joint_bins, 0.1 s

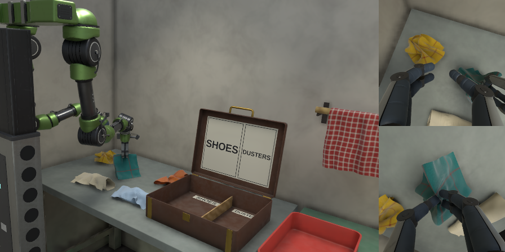R joints -21 5 91 18 -59 151, 517 -19 899, 1 0 -100, -69 -72 0, 0, tips 0 -13 145, 12 3 147, -12 4 147. L joints -6 -8 114 32 -70 96, 523 139 982, 47 10 -88, 20 -98 0, 28, tips 0 23 146, 12 -22 146, -12 -22 146. Torso joints 756. Base. Camera -783 -1378 1532, 80 56 -23, 58 -81 5

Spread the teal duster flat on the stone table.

128 127 133 129 122 126 0 128 128 128 128 128 128 128 128 128 128 128 128 128 128 128 58 128 128 128 128 128 128 128 128 128 128 128 128 128
